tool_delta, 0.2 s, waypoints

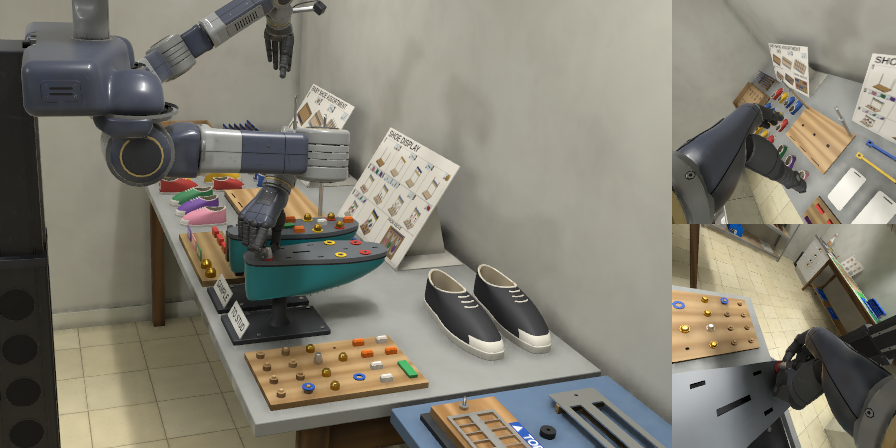R -105 600 1471, -2 100 -5, -42 -5 -91, 6, tips 17 31 107, 18 60 108, 7 43 74, -10 40 65, -21 39 60. L -116 325 2090, 0 100 0, -1 0 -100, 96, tips 15 12 123, 21 -106 124, 4 -106 125, -13 -107 122, -28 -104 102. Base. Camera 753, 2 33 94, 100 -6 0

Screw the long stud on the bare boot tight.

R499500500500499514494t502518490i503484489m500500497r500500497l501500497 L500501500500500500500 B500500500
